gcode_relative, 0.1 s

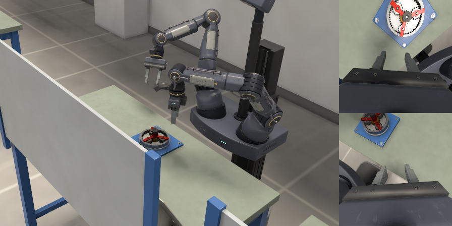R 299 -364 176, 47 33 -82, 57 -82 0, 48. L 448 -27 186, 0 0 -100, -81 -59 0, 50. Base. Camera 1565 1102 1208, -59 -61 -53, -74 67 5

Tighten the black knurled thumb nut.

M2
